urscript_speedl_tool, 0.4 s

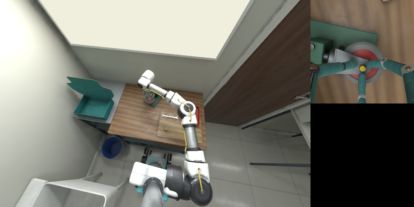R -56 867 547, 0 100 0, -79 0 -61, 20, tips 0 -17 199, 14 8 199, -15 8 199. Camera 968, 0 87 49, 100 0 0

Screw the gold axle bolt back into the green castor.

speedl(in_tool([0.000, 0.000, 0.000, 0.00, 0.00, -0.04]), a=5)
rq_move(229)
set_thumb([0.000, 0.000, 0.000])
set_index([-0.006, -0.003, 0.000])
set_middle([0.006, -0.003, 0.000])
